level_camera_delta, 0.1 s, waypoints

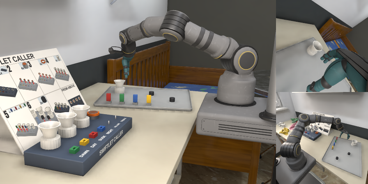R -52 271 1419, 2 100 -2, -1 2 100, 72, tips 12 -3 105, 20 82 105, 6 81 105. Base. Camera 395, 0 24 97, 100 -1 0

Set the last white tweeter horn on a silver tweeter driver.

R470510620501429503499t500500500i500500500m500500500 B500500500
